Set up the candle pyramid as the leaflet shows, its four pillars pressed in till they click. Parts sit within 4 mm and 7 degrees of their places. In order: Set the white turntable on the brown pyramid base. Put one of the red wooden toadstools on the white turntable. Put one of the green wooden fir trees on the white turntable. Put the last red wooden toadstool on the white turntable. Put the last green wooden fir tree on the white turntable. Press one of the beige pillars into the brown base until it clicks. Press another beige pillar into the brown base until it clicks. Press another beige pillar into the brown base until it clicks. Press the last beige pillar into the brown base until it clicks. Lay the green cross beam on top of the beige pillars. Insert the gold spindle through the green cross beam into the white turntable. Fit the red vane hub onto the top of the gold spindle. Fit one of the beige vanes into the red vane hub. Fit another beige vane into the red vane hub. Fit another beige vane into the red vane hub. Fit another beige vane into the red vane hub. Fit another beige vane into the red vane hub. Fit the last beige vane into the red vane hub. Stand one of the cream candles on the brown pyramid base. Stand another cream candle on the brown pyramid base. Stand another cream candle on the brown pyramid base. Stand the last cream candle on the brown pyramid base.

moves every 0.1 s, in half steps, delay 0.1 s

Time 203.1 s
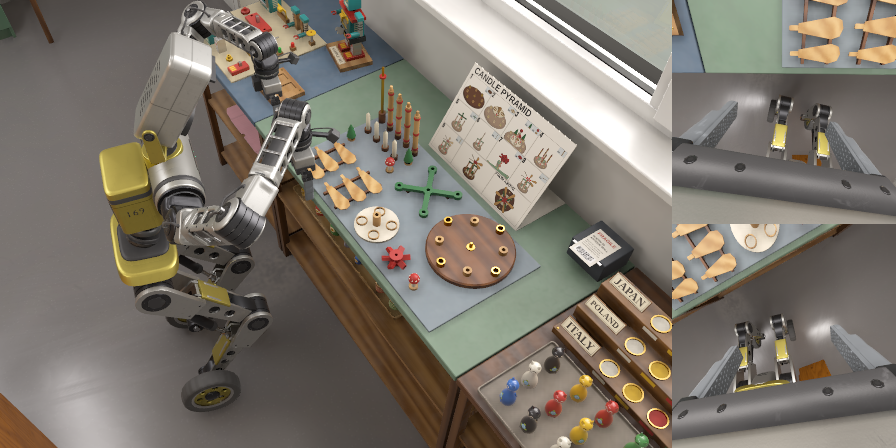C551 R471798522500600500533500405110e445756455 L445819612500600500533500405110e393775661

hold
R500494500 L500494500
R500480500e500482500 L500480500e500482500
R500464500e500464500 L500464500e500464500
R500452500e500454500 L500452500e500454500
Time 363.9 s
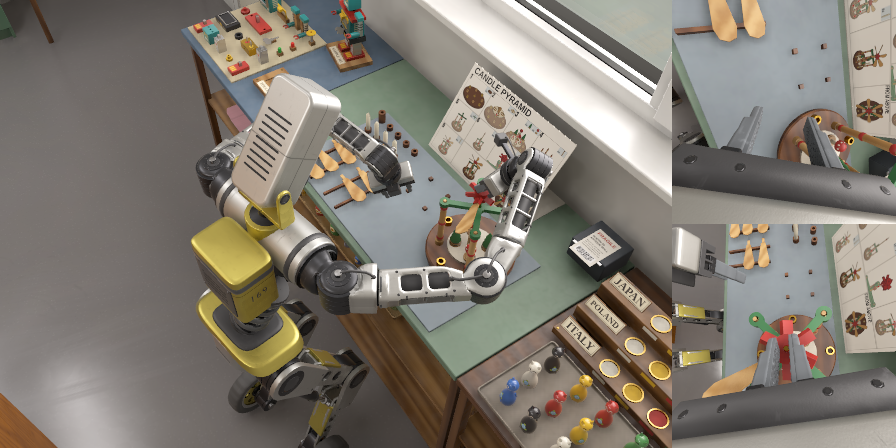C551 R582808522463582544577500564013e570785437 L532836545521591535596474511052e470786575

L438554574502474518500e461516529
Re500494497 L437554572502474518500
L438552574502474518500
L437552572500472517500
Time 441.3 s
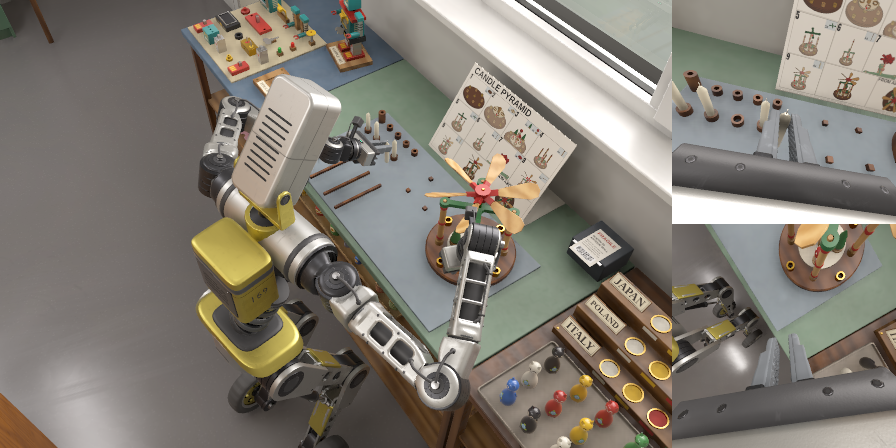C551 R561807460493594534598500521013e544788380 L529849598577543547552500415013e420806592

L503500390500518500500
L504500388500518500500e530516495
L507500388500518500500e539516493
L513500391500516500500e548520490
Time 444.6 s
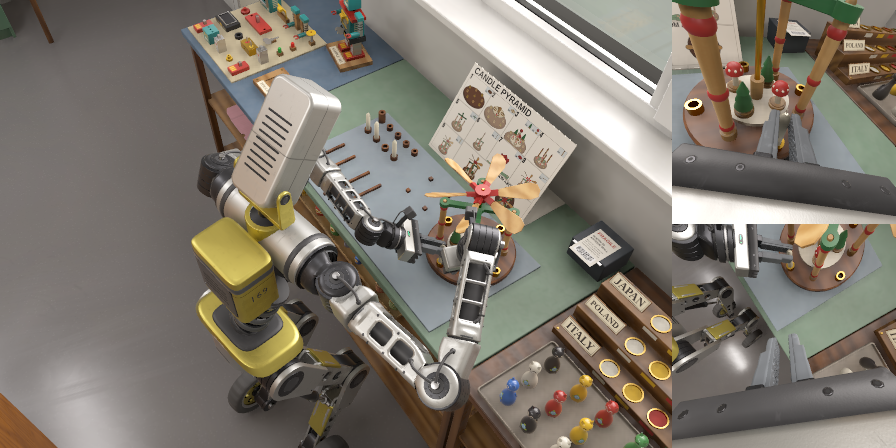C551 R561807460493594534598500521013e543788380 L562852507591542503503500400013e471821565

hold
hold
hold
L500500500500500500510
hold
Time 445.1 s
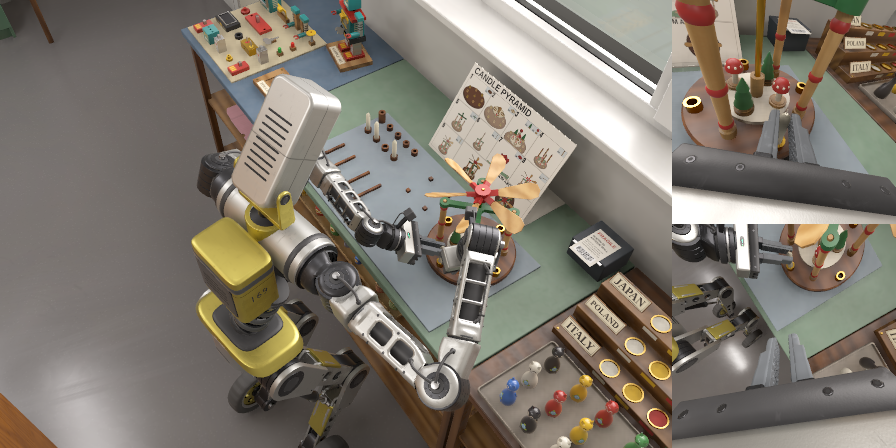C551 R561807460493594534598500521013e543788380 L562854507591542503503500400013e471822564

hold
hold
L497498500
L489494500
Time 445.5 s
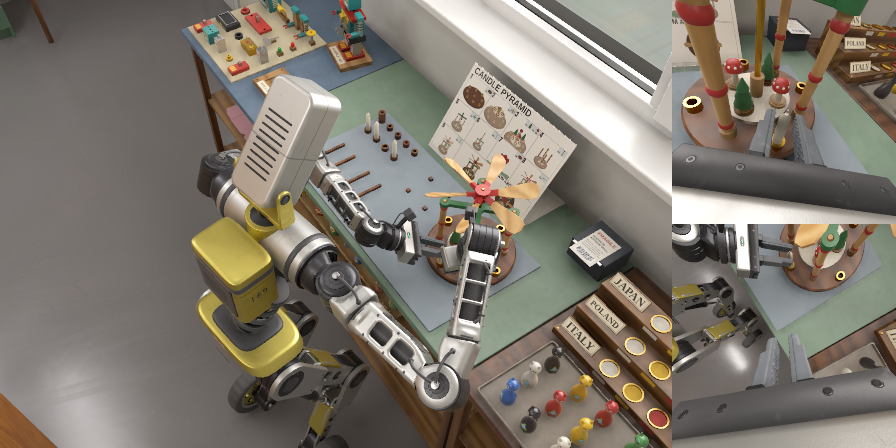C551 R561807460493594534598500521013e543788380 L562854507591542503503500400023e471822564

L479490505500498500500
L466488515500496500500e485492522
L458488532500494500500e474490533
L456488555500492500500e460490542
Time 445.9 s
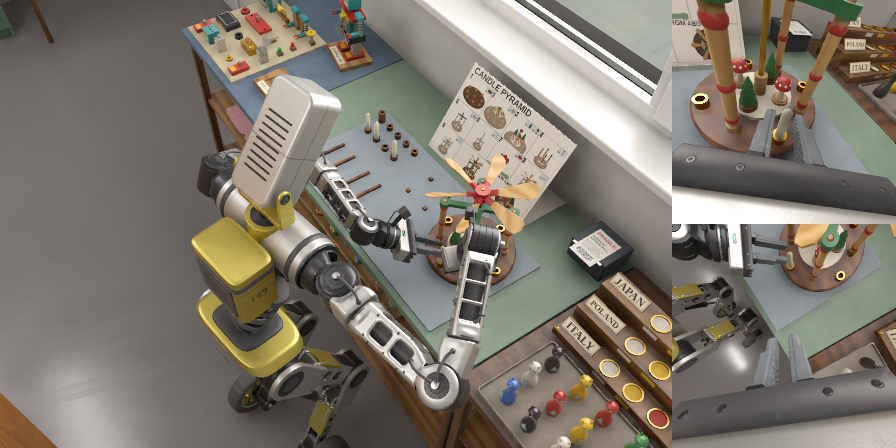C551 R561807460493594534598500521013e544788380 L556852509591542504505500400023e468820569

L457492578500488500500e446492548
L459498596500484500500e436492550
L460502606500482500500e432490548
L463504608500482500500e430486544
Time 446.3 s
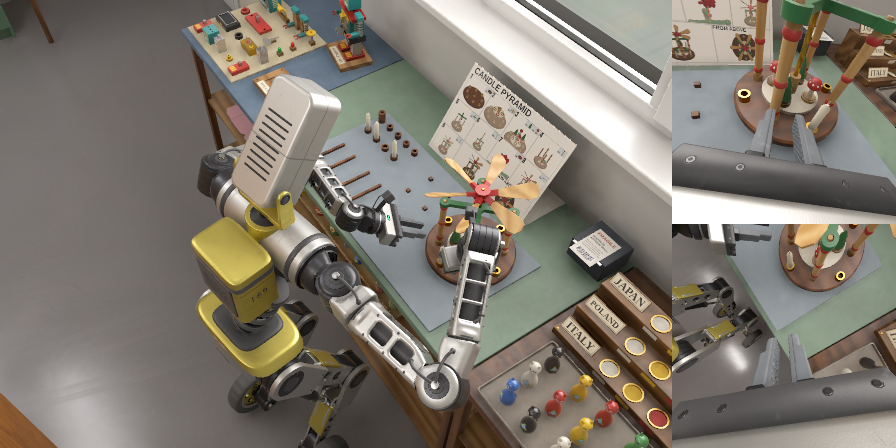C551 R561807460493594534598500521013e543788380 L548850524590542511513500401023e458819577

L463504608500482500500e429484540
L463502608500480500500e429484534
L462502610500480500500e429484529
L462504610500482500500e430480524
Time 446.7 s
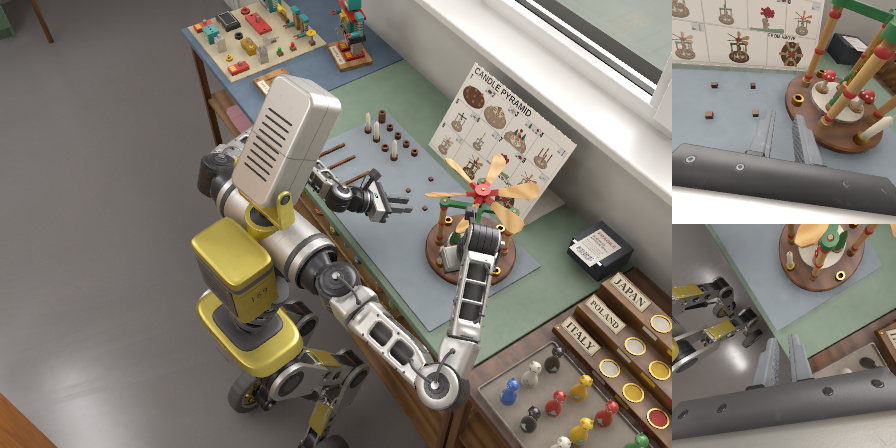C551 R561807460493594534598500521013e543788380 L541851547588542524526500403023e443816586

L463504608500482500500e430480522
L463502608500482500500e435480516
L460502609500482500500e437480512
L460502609500480500500e442480509
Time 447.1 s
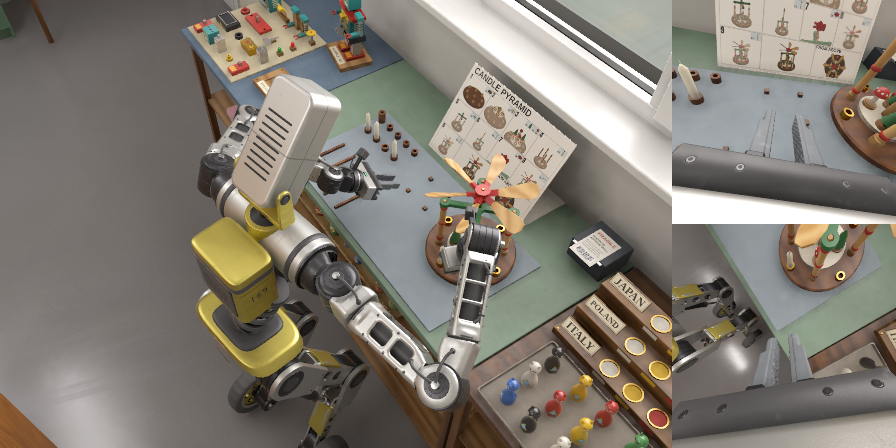C551 R561807460493594534598500521013e543788380 L532851574583542536540500408023e425810591

L460504609500480500500
L460504609500482500500
L460504609500482500500
L462502607500482500500e466482501
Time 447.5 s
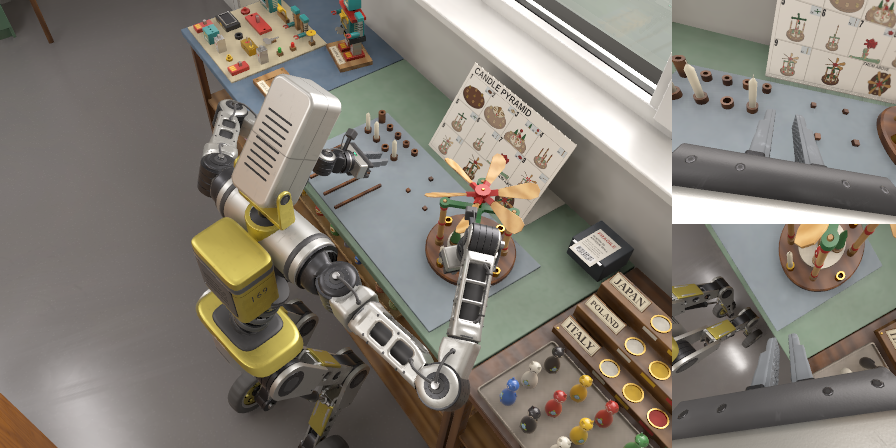C551 R561807460493594534598500521013e543788380 L524852594578542546551500414023e416808592

L463504606501482501500e475482501
L466504603501482501500e483486500
L476506593500484500500
L488508574500488500500
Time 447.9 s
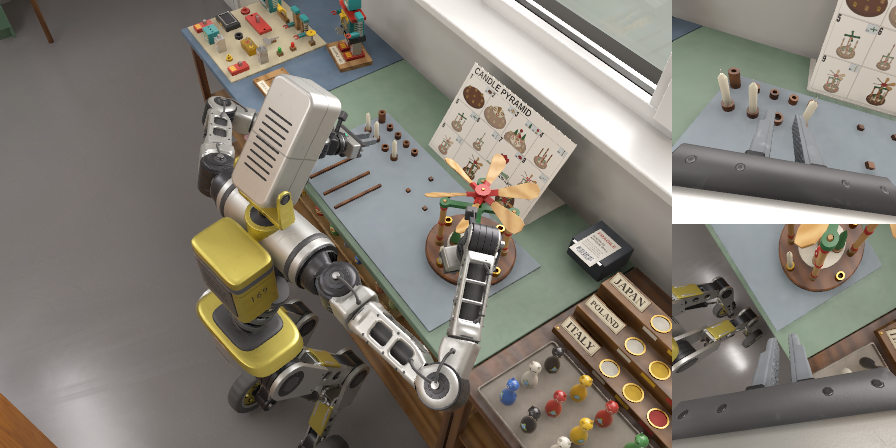C551 R561807460493594534598500521013e543788380 L517853617571542556562500422023e410805592

L497510552
L504508531500496500500
L505506515
L504502504
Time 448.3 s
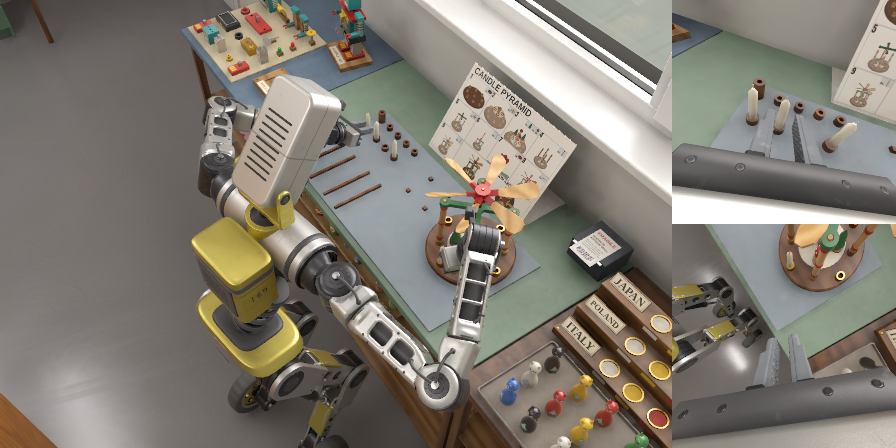C551 R561807460493594534598500521013e543788380 L516855630568542561567500426023e412805592

hold
hold
hold
L509504505500500500505
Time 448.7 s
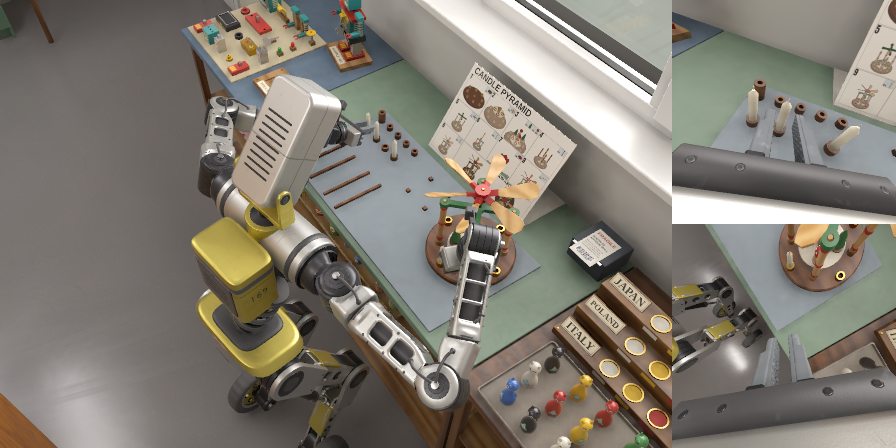C551 R561807460493594534598500521013e543788380 L516855630567542561567500426023e412805592

L517510511
L526516516
L529516522499502501500
L523514519
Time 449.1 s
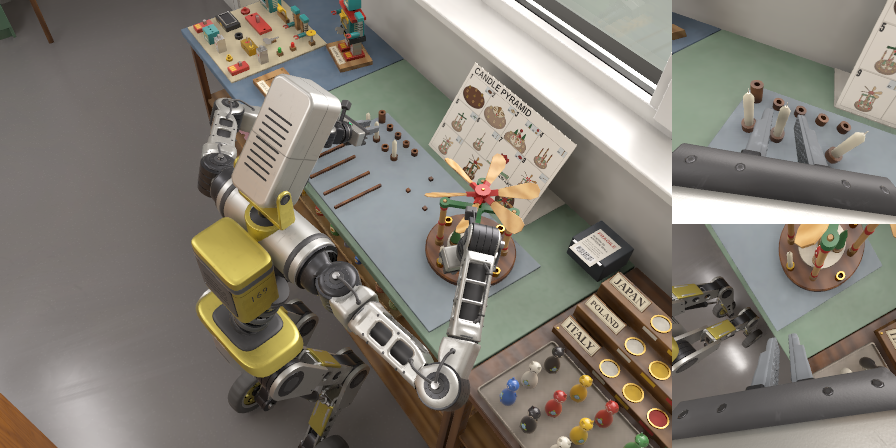C551 R561807460493594534598500521013e543788380 L520857633568542561567500426028e415807592

L513508512500500500500
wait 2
L500500500
hold
L500500500500500500481
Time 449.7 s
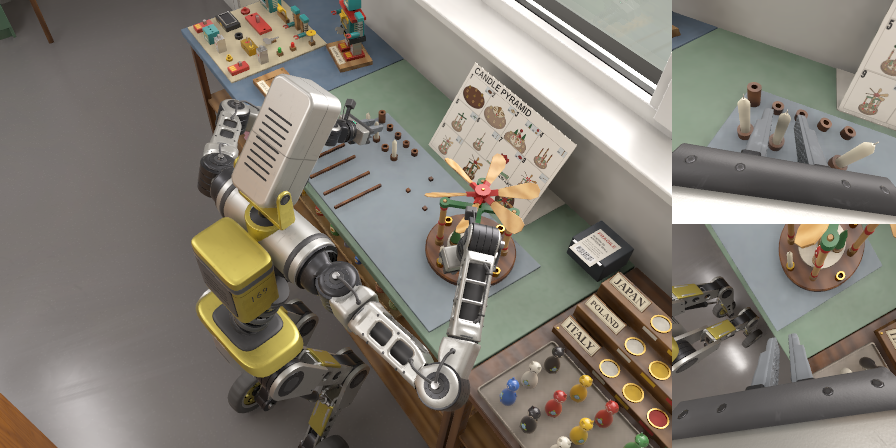C551 R561807460493594534598500521013e543788380 L522859635568543560567500425028e419808592

hold
hold
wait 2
L500494500500500500495
L500488500500500500504
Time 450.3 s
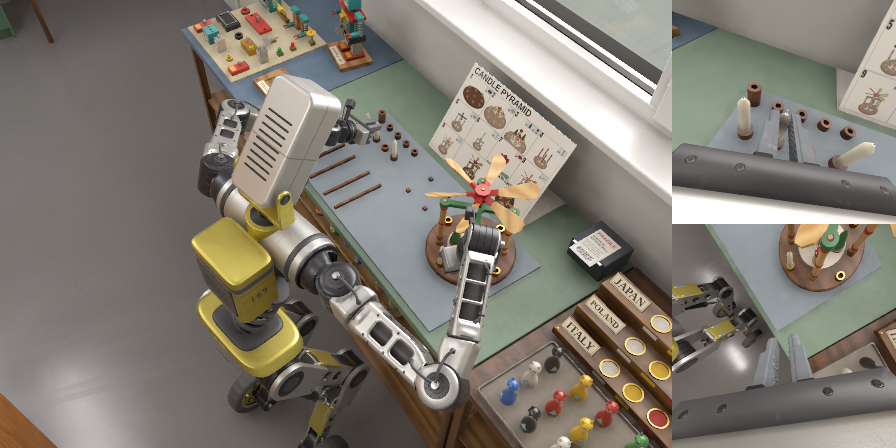C551 R561807460493594534598500521013e543788380 L522859635568543560567500425013e419808592

L500476500
L500468497
L502466483500504500500
L506470464500508500500e493478504
